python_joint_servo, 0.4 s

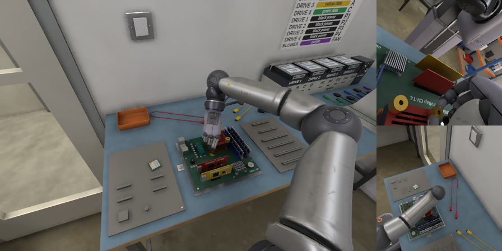R joints 133 63 43 85 140 104 59, 403 -299 58, 0 0 -100, -73 68 0, 3, tips 15 27 90, 15 49 92, 6 37 54, -9 35 48. Torso joints 653. Base. Head -30 42. Camera 124 -44 477, 64 -37 -67, -50 -87 0
arm.servo_j([2.319, 1.091, 0.751, 1.486, 2.443, 1.823, 1.031])
arm.gripper.move(0.003)
arm.move_thumb(0.015, 0.027, 0.090)
arm.move_index(0.015, 0.049, 0.092)
arm.move_middle(0.006, 0.037, 0.054)
arm.move_ring(-0.009, 0.035, 0.048)
torso.move(0.653)
base.move(0.000, 0.000, 0.000)
head.move(-0.525, 0.732)

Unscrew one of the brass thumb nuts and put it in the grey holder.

arm.servo_j([2.385, 0.869, 0.636, 1.628, 2.157, 1.956, 0.153])
arm.gripper.move(0.000)
arm.move_thumb(0.016, 0.036, 0.087)
arm.move_index(0.017, 0.040, 0.087)
head.move(-0.527, 0.732)
